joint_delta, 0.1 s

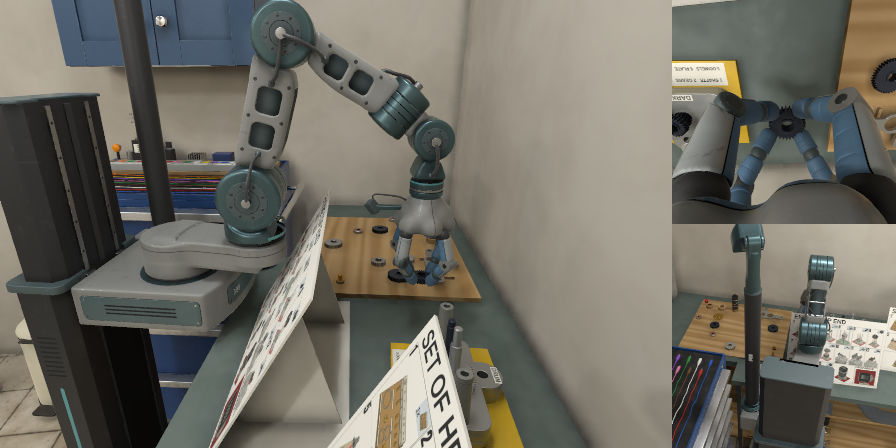R joints 6 -13 7 123 0 49 -38, 534 16 920, 0 0 -100, 71 70 0, 32, tips 0 -20 156, 26 0 155, 0 31 157, -26 0 155. Torso joints 573. Base. Camera 447 -700 1292, -10 93 -36, 99 11 0

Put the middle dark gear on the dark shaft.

R553514496465503538431485t500510495i486500494m500479491r514500494 B500500500
